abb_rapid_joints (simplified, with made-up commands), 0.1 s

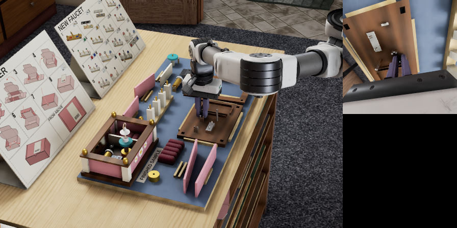R joints -77 104 103 124 -95 -72 -145, 621 117 43, 0 -1 -100, 98 18 0, 10. Torso joints 655. Base. Camera -72 1401 1060, 44 -69 -57, -86 -52 -2
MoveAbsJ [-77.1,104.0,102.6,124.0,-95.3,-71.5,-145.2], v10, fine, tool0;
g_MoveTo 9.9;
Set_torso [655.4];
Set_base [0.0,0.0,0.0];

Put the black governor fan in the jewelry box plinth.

MoveAbsJ [-77.0,104.0,102.7,124.0,-95.3,-71.5,-145.2], v10, fine, tool0;
g_MoveTo 24.9;
